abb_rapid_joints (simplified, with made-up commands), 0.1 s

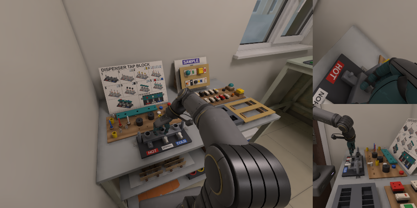R joints 8 -4 -1 112 37 79 -107, 370 51 80, 0 -1 -100, 4 100 -1, 16, tips 13 20 105, 13 59 105, 6 37 62. Torso joints 412. Camera 24 142 537, 77 -15 -62, -20 -98 0
MoveAbsJ [8.5,-3.5,-1.3,112.4,37.0,79.2,-107.1], v10, fine, tool0;
g_MoveTo 15.7;
Set_thumb [12.7,19.6,104.8];
Set_index [13.1,59.3,105.1];
Set_middle [5.6,36.6,61.8];
Set_torso [412.4];

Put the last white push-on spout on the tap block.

MoveAbsJ [9.0,4.5,-2.0,100.1,36.9,83.5,-105.5], v500, fine, tool0;
g_MoveTo 15.2;
Set_thumb [12.8,19.8,104.9];
Set_index [13.1,59.5,105.1];
Set_middle [5.5,35.9,61.1];
